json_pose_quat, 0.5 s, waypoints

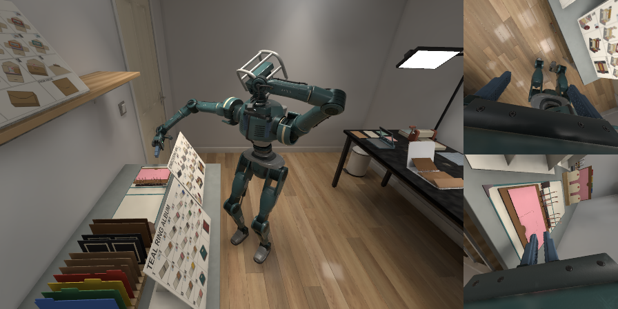R 466 -526 932, 64 61 -47, 35 31 88, 12. L 313 163 1270, 0 0 -100, 0 -100 0, 110. Base. Camera 1054 663 1649, -66 -57 -50, -66 75 2
{"right": {"position": [0.466, -0.526, 0.932], "rotation": [0.199, 0.343, 0.785, 0.476], "gripper": 0.012}, "left": {"position": [0.313, 0.163, 1.270], "rotation": [0.000, 1.000, 0.001, 0.000], "gripper": 0.110}, "base": [0.000, 0.000, 0.000]}

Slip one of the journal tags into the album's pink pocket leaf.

{"right": {"position": [0.498, -0.467, 1.013], "rotation": [0.128, 0.461, 0.746, 0.463]}, "base": [0.000, 0.000, 0.001]}
